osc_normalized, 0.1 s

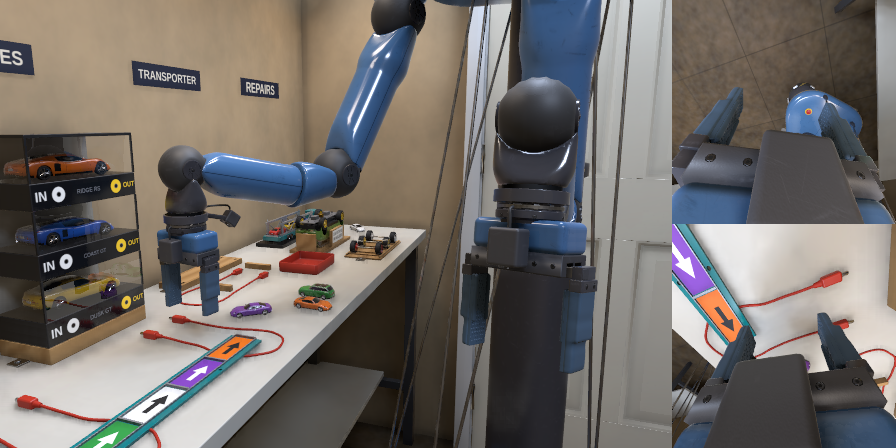R 558 -78 67, 0 0 -100, 55 -84 0, 78. L 313 414 143, 13 11 -98, 29 -96 -7, 94. Base. Camera 672 777 356, -40 -90 -19, -91 41 -1

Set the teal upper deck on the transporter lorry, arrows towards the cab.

[0.000, 0.000, 0.000, 0.000, 0.000, 0.000, -0.65, 0.000, 0.000, 0.000, 0.000, 0.000, 0.000, -1.00, 0.070, 0.088, 0.075]
